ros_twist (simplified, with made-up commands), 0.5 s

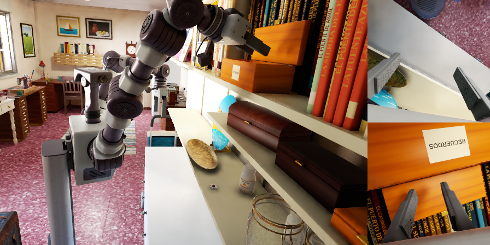R 368 -631 537, 94 -4 -35, 4 100 0, 43. L 420 119 188, 0 0 -100, 0 100 0, 104. Camera -92 -1107 532, 46 84 -29, 88 -46 6

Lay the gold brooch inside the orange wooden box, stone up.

right_twist: {linear: {x: -0.140, y: 0.013, z: 0.013}, angular: {x: 0.00, y: -0.21, z: 0.22}}
right_gripper: {position: 0.043}
left_twist: {linear: {x: 0.000, y: 0.000, z: 0.000}, angular: {x: 0.00, y: 0.00, z: 0.00}}
left_gripper: {position: 0.104}
